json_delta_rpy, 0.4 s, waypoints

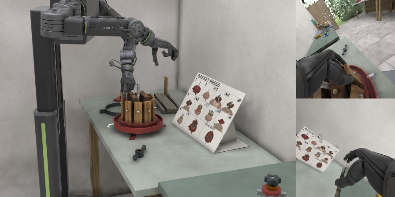R 492 -330 450, 20 19 -96, 89 38 26, 59, tips 12 4 105, 20 75 105, 6 75 106, -9 34 55, -18 33 50. L 265 8 193, -20 -8 -98, -41 91 0, 21, tips 13 -16 104, 12 -62 105, 6 -37 53, -8 -35 47, -18 -35 43. Base. Camera 605 -2062 847, -10 95 -31, 99 11 1

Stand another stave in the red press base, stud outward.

{"right": {"position": {"x": 0.0, "y": 0.5, "z": 0.2}, "rotation": {"roll": -0.2, "pitch": 0.5, "yaw": 0.4}, "grip": 0.74, "thumb": {"thumb_x": -0.1, "thumb_y": 0.1, "thumb_z": 0.0}, "index": {"index_x": 0.0, "index_y": -0.2, "index_z": 0.0}, "middle": {"middle_x": 0.0, "middle_y": 0.2, "middle_z": 0.0}, "ring": {"ring_x": -0.1, "ring_y": 0.0, "ring_z": -0.7}, "little": {"little_x": -0.5, "little_y": 0.1, "little_z": -0.5}}, "left": {"position": {"x": 0.5, "y": 1.1, "z": -10.0}, "rotation": {"roll": 0.0, "pitch": -0.2, "yaw": 0.6}, "grip": 0.07, "thumb": {"thumb_x": 0.8, "thumb_y": -12.2, "thumb_z": -2.1}, "index": {"index_x": 1.4, "index_y": 12.1, "index_z": -2.2}, "middle": {"middle_x": 0.0, "middle_y": -0.1, "middle_z": 0.0}, "ring": {"ring_x": -0.1, "ring_y": -0.1, "ring_z": -0.1}, "little": {"little_x": 0.5, "little_y": 0.9, "little_z": 0.7}}, "base": {"forward": -0.4, "left": -0.4, "turn_left": 0.0}}
